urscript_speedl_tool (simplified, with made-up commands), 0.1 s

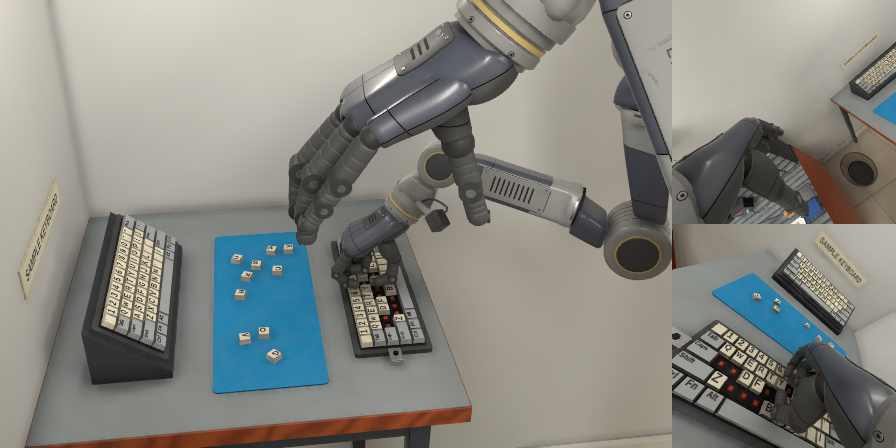R 47 732 1005, 1 100 0, -99 1 -12, 11, tips 18 29 107, 18 65 108, 6 44 70, -10 41 61, -21 39 55. L 40 275 469, 0 100 0, 100 0 1, 96, tips 15 12 123, 21 -106 124, 4 -106 125, -12 -107 122, -28 -104 102. Base. Camera 750, 0 52 85, 100 0 0

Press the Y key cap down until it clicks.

right: speedl(in_tool([-0.008, -0.049, -0.007, 0.24, 0.03, 0.00]), a=5)
right: rq_move(226)
right: set_thumb([0.000, 0.000, 0.000])
right: set_index([0.000, 0.000, 0.000])
right: set_middle([0.000, 0.000, 0.000])
right: set_ring([0.000, -0.004, 0.010])
right: set_little([0.003, -0.001, 0.019])
left: speedl(in_tool([0.000, 0.000, 0.000, 0.00, 0.00, 0.00]), a=5)
left: rq_move(0)
left: set_thumb([0.000, 0.000, 0.000])
left: set_index([0.000, 0.000, 0.000])
left: set_middle([0.000, 0.000, 0.000])
left: set_ring([0.000, 0.000, 0.000])
left: set_little([0.000, 0.000, 0.000])
set_base([0.000, 0.000, 0.00])
